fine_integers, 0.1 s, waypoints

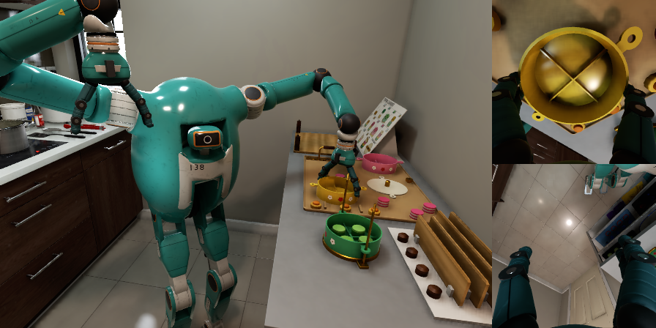R 288 -301 356, 0 0 -100, 0 100 0, 126, tips 0 -75 146, 12 74 147, -12 74 147. L 331 440 49, -1 -2 -100, 100 3 -1, 126, tips 0 80 142, 12 -81 142, -12 -81 142. Base. Camera 984 -420 519, -77 52 -36, 55 83 3
28829,-30101,35644,-11,-31389,45,12610,0,-7489,14559,1152,7363,14674,-1151,7363,14674,33111,44004,4851,21838,22509,-279,12610,0,8031,14179,1152,-8128,14216,-1152,-8134,14164,0,0,0

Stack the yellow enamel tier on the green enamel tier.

28808,-30101,35673,-7,-31432,-45,12610,0,-7487,14559,1151,7360,14675,-1151,7360,14675,33156,44006,6755,21834,22509,-281,12610,0,5276,14993,1152,-5863,14977,-1152,-6305,14793,3,-7,0
